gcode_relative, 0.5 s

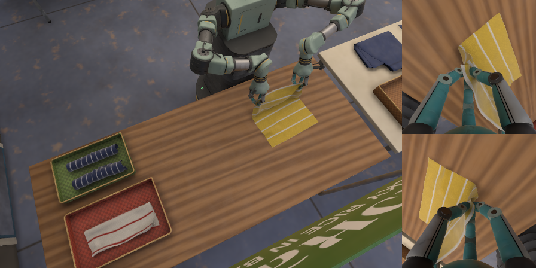R 505 -151 127, 32 -1 -95, -95 1 -32, 0, tips 0 -6 148, 6 7 148, -4 7 148. L 507 107 125, 33 0 -94, 94 -1 33, 0, tips 0 9 148, 6 -5 149, -4 -5 147. Base. Camera 933 -688 1203, -34 16 -93, 42 91 1

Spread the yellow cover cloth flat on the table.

T1 G91 G1 X-45.8 Y0.1 Z-45.5 A0.0 B3.1 C0.4 S21.2
T2 G91 G1 X-46.4 Y1.2 Z-45.5 A0.1 B3.3 C0.0 S21.7
